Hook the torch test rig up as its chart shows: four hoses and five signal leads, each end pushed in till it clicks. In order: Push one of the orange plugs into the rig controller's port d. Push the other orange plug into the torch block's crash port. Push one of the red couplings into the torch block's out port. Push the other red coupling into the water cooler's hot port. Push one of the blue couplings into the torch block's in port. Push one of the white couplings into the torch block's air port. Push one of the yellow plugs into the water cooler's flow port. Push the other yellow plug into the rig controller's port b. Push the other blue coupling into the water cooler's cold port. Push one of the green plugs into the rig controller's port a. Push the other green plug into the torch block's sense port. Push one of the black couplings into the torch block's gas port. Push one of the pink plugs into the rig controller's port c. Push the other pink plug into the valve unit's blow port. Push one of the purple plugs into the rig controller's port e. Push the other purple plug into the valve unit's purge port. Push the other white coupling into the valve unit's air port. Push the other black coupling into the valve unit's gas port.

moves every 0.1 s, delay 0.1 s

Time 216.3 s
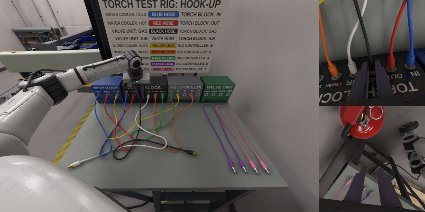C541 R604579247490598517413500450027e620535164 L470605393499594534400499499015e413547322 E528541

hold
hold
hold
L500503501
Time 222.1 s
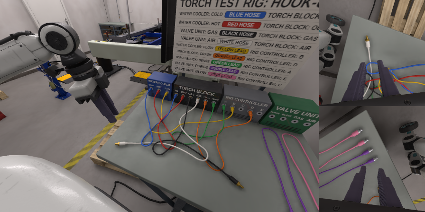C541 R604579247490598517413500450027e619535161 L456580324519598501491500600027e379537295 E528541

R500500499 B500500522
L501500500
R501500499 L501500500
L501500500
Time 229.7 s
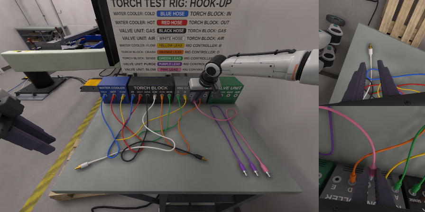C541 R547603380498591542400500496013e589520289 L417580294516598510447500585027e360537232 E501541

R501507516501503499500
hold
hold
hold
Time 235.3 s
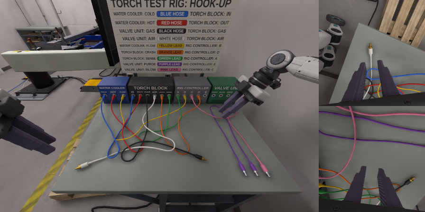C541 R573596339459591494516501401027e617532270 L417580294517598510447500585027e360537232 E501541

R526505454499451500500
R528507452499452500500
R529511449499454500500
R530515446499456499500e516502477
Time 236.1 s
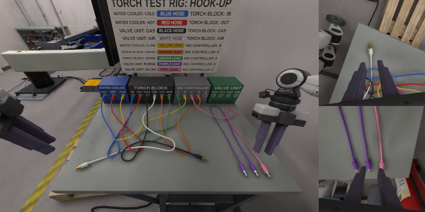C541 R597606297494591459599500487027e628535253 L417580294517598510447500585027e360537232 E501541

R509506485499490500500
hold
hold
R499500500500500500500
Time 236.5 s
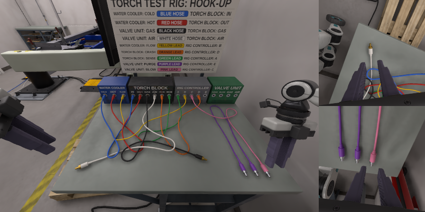C541 R600608291500591458600500500027e629536251 L417580294517598510447500585027e360537232 E501541

hold
hold
R500516502500501500500
R500530503
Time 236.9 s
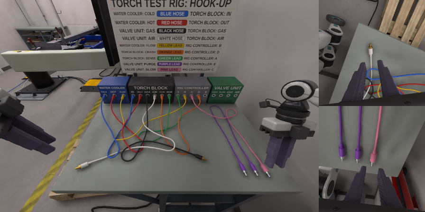C541 R600608291500591458600500500027e629536251 L417580294516598510447500585027e360537232 E501541

R500529502
R500520501
R500511500
hold
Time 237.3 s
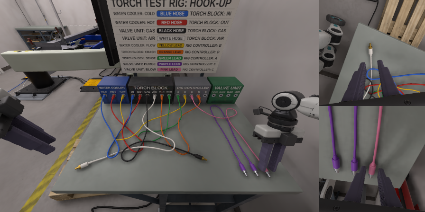C541 R600619292500591458600500499027e628539253 L417580294516598510447500585027e360537232 E501541

hold
R500499500500500500473
hold
R500500500
hold
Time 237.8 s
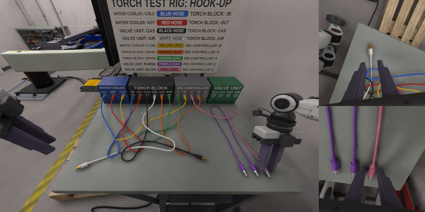C541 R600620292500591458600500499017e628539253 L417580294517598510447500585027e360537232 E501541

hold
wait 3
R499481501500501500500
R497464504500505500500e501488497
R486463517500519501500e497487505
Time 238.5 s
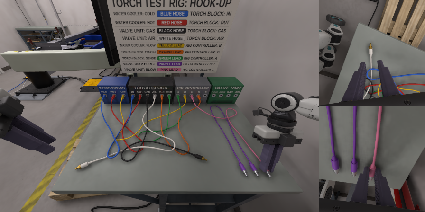C541 R600617292499591458600500499013e628538253 L417580294516598510447500585027e360537232 E501541

R475472531499533502500
R468481539500540502500
R467486540501543502500
R468488540501544502500
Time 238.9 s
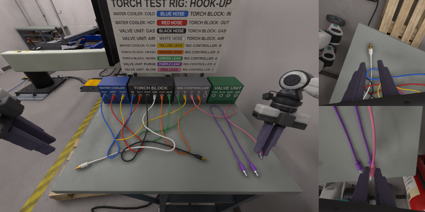C541 R589604305478591464587502450013e626535258 L417580294516598510447500585027e360537232 E501541

R471489541501544502500e498495502
R475491541502544501500
R480492540503544501500
R487493540503544501500
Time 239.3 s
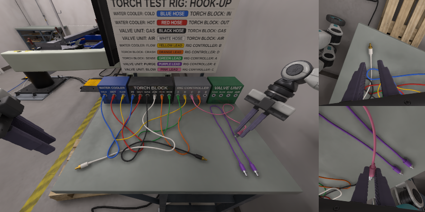C541 R578600321460590484545504411013e625533260 L417580294516598510447500585027e360537232 E501541

R494495541502544501500
R500496541502544501500e502496496
R506498540503544500500e501492497
R513500539503544499500
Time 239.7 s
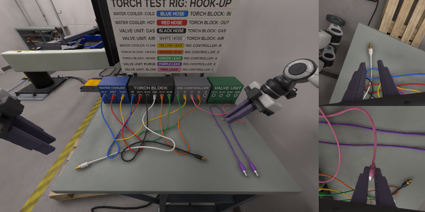C541 R575597341460590518473507404013e626532257 L417580294517598510447500585027e360537232 E501541

R519501540502544499500
R523502540502544499500
R524503540502544499500
R525504541502543499500e481490526
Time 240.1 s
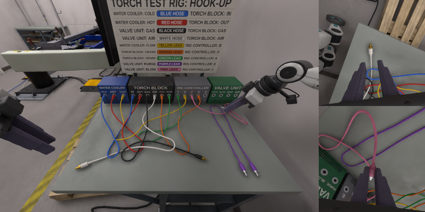C541 R582598356479590539425510435013e624530260 L417580294516598510447500585027e360537232 E501541

R525505541501542498500
R518508541501533498500
R510514539501523498500
R505515534500514498500
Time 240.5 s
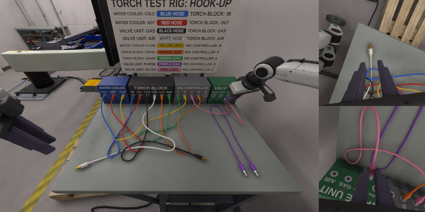C541 R592600374505589545402512487013e614528274 L417580294516598510447500585027e360537232 E501541

R502513526500508499500
R500508514
R500503504
hold
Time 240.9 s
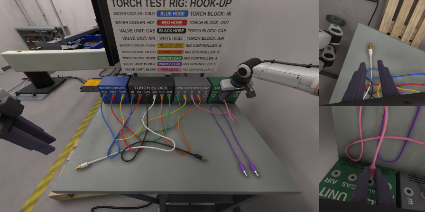C541 R593605385513589544401514501013e602532284 L417580294516598510447500585027e360537232 E501541

R500501499500500500500
hold
hold
R501500500
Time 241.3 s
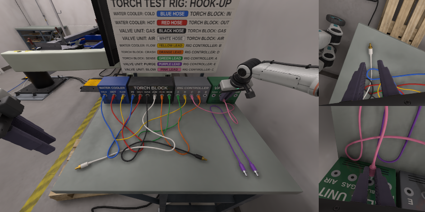C541 R593605385513589544401514501013e603532284 L417580294517598510447500585027e360537232 E501541

R501499502501500500500
R500498504502499500500
R500498505
R500499505
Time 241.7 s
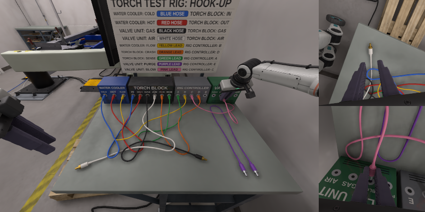C541 R593605386513588546401514501013e602532284 L417580294517598510447500585027e360537232 E501541

R500500505
R500500505
R501500506
R501500507
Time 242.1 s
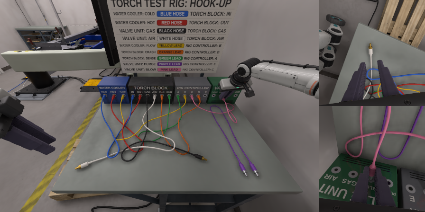C541 R593605388512588545401514500013e600533286 L417580294517598510447500585027e360537232 E501541

R501500508
R501500508
R501500509
R501500511
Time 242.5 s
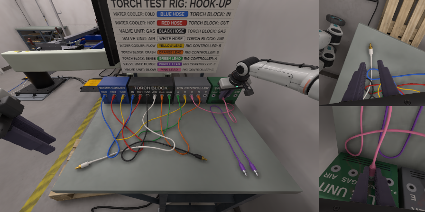C541 R593605390512589544401514500013e599534287 L417580294517598510447500585027e360537233 E501541

R501500512
R501500511
R501501513
R501501515
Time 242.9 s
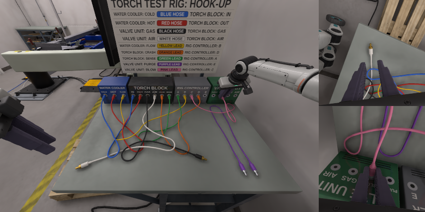C541 R593605391512589543401513501013e596535289 L417580294517598510447500585027e360537233 E501541

R500502502500500500500
hold
hold
hold
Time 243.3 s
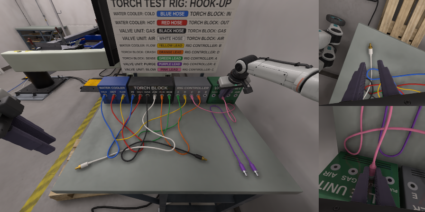C541 R593605390513590542401514501013e596534288 L417580294517598510447500585027e360537232 E501541

hold
hold
R500502500
R500502498
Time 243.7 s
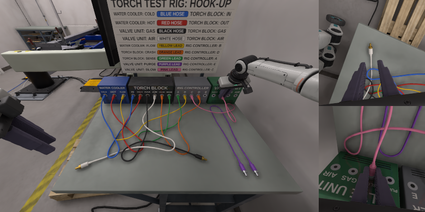C541 R593605391513590543401514501013e596534289 L417580294517598510447500585027e360537233 E501541

hold
hold
R500500500500500500500
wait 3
R500500500
hold
hold
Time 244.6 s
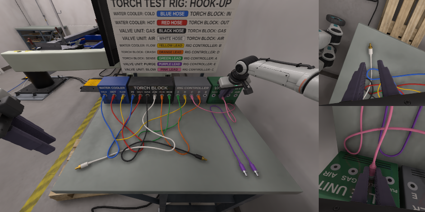C541 R593605391513589544401514501013e597534288 L417580294516598510447500585027e360537232 E501541

hold
R500500500500500500514
hold
hold
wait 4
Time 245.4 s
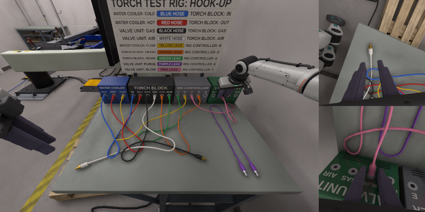C541 R593605391513589544401514501027e597534288 L417580294516598510447500585027e360537232 E501541

R499492495499500500500
R497479486
R496474476499490501500
R495479466499475501500
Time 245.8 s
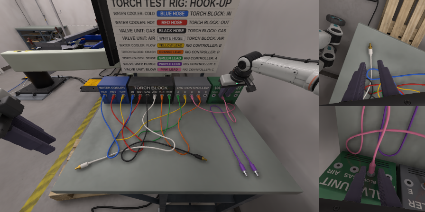C541 R592599387512589543401514499027e600531286 L417580294517598510447500585027e360537232 E501541

R495489460499463502500
R494497458499457502500e537506464
R494502458498454502500e527507469
R494502458498453502500
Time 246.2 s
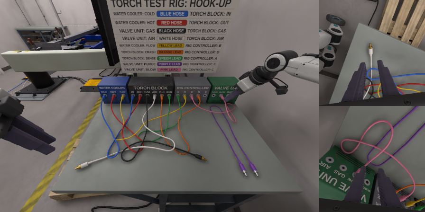C541 R590595367482590540421511440027e619531268 L417580294517598510447500585027e360537232 E501541

R494503458498452502500
R495503458497452501500
R494503459497453501500
R493503459497453501500e495502507
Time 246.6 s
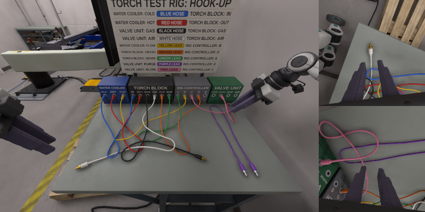C541 R587596349461591516479508403027e622535264 L417580294517598510447500585027e360537232 E501541

R494503458498453500500e494499510
R495502458498453499500e493498510
R494503457498453499500
R494504457498453499500
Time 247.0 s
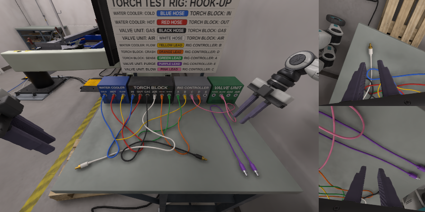C541 R585596331461591485547505412027e620534267 L417579294516598510447500585027e360537232 E501541

R494508453498454498500
R493512447498454498500
R493516444498456498500e508502489
R493520443499460498500e509501487
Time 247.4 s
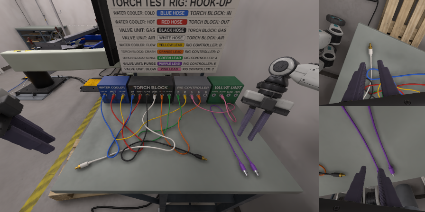C541 R582602309483591463593502462027e622536265 L417580294517598510447500585027e360537232 E501541

R494519451499467499500
R495515463499476499500
R497508478499486500500
R498503491
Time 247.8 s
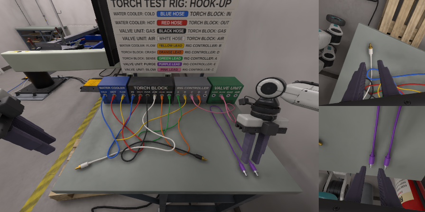C541 R580608292500591459600500500027e625537260 L417580294517598510447500585027e360537232 E501541

hold
hold
R500500500500500500500
hold
R500504500
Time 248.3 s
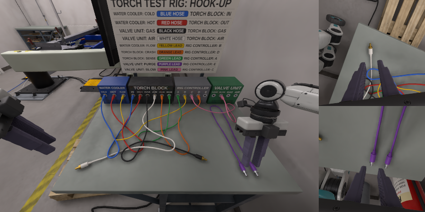C541 R580608292500591459600500500027e625538260 L417580294517598510447500585027e360537232 E501541

R500517502500501500500
R499529503
R499528502499501500500
R500520501
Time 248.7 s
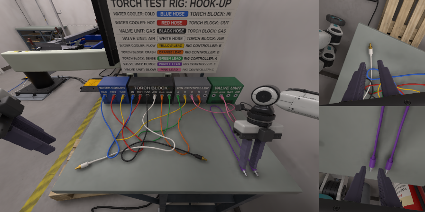C541 R579617292500591458600500499027e623541262 L417580294516598510447500585027e360537232 E501541

R500510500
hold
hold
R500500501501500500473
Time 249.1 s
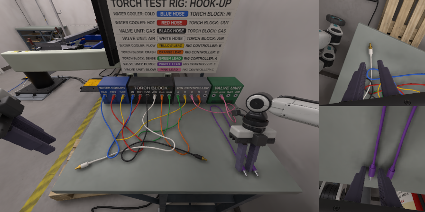C541 R579621292500591458600500499027e623542262 L417580294516598510447500585027e360537232 E501541

hold
hold
hold
hold
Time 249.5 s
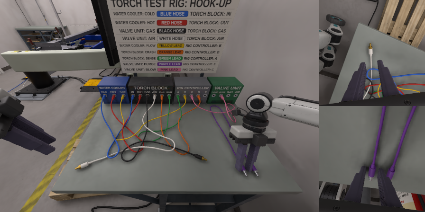C541 R579621293500591458600500499027e623542262 L417580294516598510447500585027e360537232 E501541

hold
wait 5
R499500500
hold
hold
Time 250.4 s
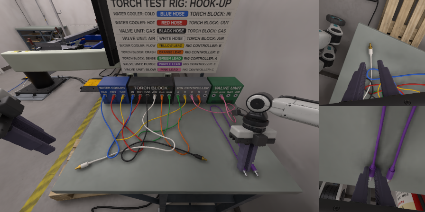C541 R579621293500591458600500499013e623542262 L417580294516598510447500585027e360537232 E501541

R500496500
R500481501500501500500e501490500
R499465504500504500500
R495464516499518500500
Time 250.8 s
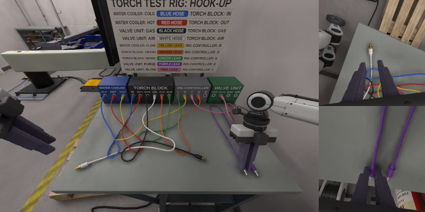C541 R579617293499591459600500498013e623540262 L417580294516598510447500585027e360537232 E501541

R491472530499534500500
R489481538499541500500
R488486540500543500500e497495504
R487488540500544500500e498496503
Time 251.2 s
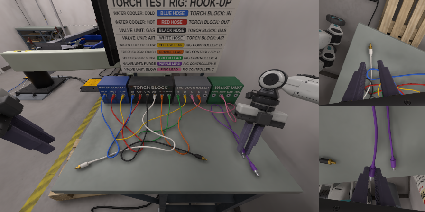C541 R575603306479590463587500450013e622536264 L417580294516598510447500585027e360537232 E501541

R489489540500544500500e500498500
R490491540500543501500e501497498
R491492540501543501500
R493493540501544500500
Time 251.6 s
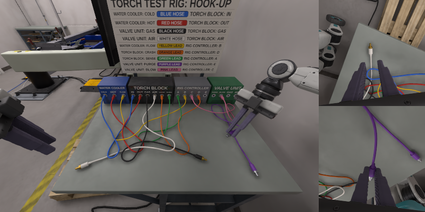C541 R570599324460590483538499408013e622535264 L417580294516598510447500585027e360537232 E501541

R494494540500544500500
R495497540500544500500
R496499540501543500500e500493499
R498500540501543500500
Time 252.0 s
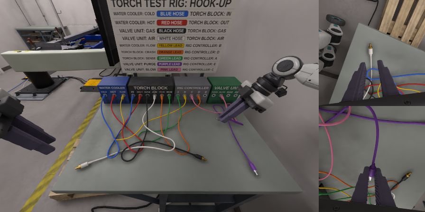C541 R568597339458590507481499402013e622535263 L417580294516598510447500585027e360537232 E501541

R500501540501544501500
R501503540500544501500
R500503539500544500500e484490519
R501503540501544500500e477488526
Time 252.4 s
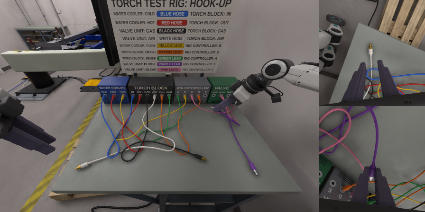C541 R568598357470590532425499434013e620532267 L417580294516598510447500585027e360537232 E501541

R501504541501542500500
R501509540501533500500
R501515539500523499500
R501515534500514500500
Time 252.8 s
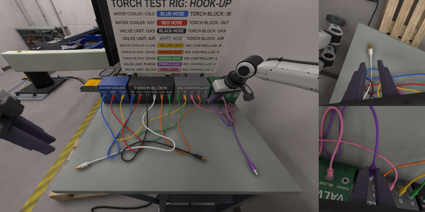C541 R568600374493590544401499487013e608529279 L417580294516598510447500585027e360537232 E501541

R501513526501508500500
R501508514
hold
hold
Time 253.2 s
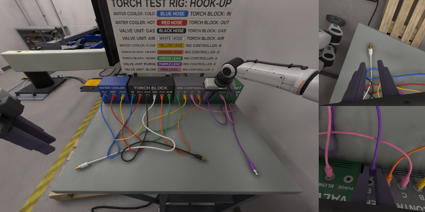C541 R568605385500590545400499501013e598533287 L417580294516598510447500585027e360537232 E501541

hold
hold
hold
R501500501
R502499503501500500500
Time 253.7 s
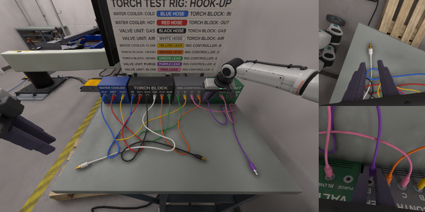C541 R569605385500589545400500501013e598533287 L417580294517598510447500585027e360537232 E501541

R501499505
R501499505
R500500505
R500500505
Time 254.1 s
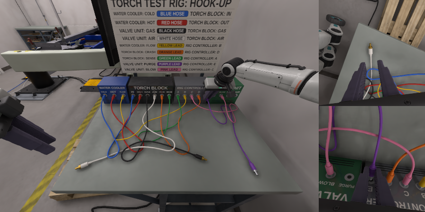C541 R569605388500589545400500501013e596534288 L417580294516598510447500585027e360537232 E501541

R499499506
R501500507
R501500507
R501501508
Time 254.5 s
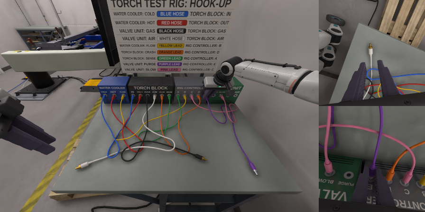C541 R569605389500589545400499500013e595534289 L417580294517598510447500585027e360537232 E501541

R501501509
R501501511
R501501512
R501501511
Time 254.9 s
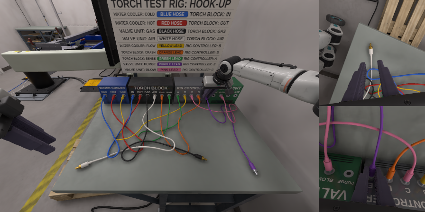C541 R569605391500590544400499501013e592535291 L417580294517598510447500585027e360537233 E501541

R501501512
R501501514
R501501517
R500503502500500500500
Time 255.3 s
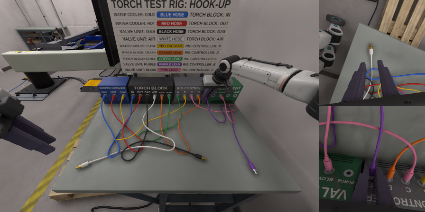C541 R569605392500591542400500501013e590536292 L417580295517598510447500585027e360537233 E501541

hold
hold
hold
hold
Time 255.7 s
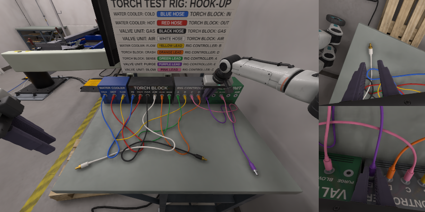C541 R569605391500591542400500501013e590535291 L417580294517598510447500585027e360537233 E501541

hold
R500503500
R500503499
R500503498
hold
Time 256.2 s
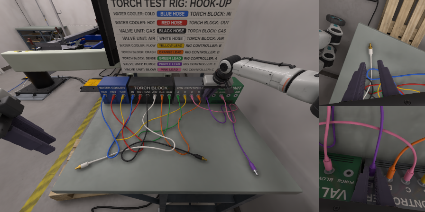C541 R569605391500590543400500501013e591535291 L417580294517598510447500585027e360537232 E501541

hold
R500500500500500500500
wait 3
R500500500500500500514
hold
hold
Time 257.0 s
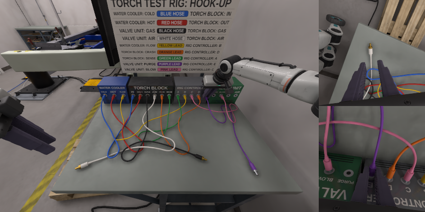C541 R569605391500590543400499501022e592535290 L417580294516598510447500585027e360537232 E501541

hold
R500499499
R500489493499500500500
R501477485499499500500
